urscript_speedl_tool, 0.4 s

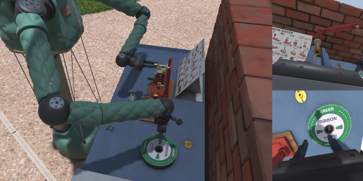R 141 1001 700, 0 100 0, -22 0 -98, 66. L 117 832 1079, 98 0 -22, -22 0 -98, 21. Base. Camera 1131, 0 70 72, 100 0 0

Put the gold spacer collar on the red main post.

speedl(in_tool([0.000, 0.000, 0.000, 0.00, 0.00, 0.00]), a=5) # right
rq_move(103) # right
speedl(in_tool([-0.001, 0.003, 0.019, 0.00, 0.00, 0.00]), a=5) # left
rq_move(255) # left
set_base([0.000, 0.000, 0.000])
